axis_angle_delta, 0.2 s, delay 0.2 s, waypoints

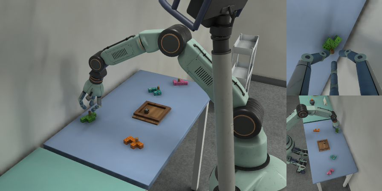R 604 233 868, 28 10 -95, 95 13 29, 29, tips 0 -22 147, 20 11 147, -20 11 147. Base. Camera -441 904 1608, 63 -61 -49, -70 -72 0

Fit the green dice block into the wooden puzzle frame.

position: 0.3 0.0 -2.4; rotation: -0.37 0.93 0.00 16.9; gripper: 1.6; thumb: 0.0 0.5 -0.1; index: -0.6 -0.3 -0.1; middle: 0.6 -0.3 -0.1
base: 0.0 0.1 0.0
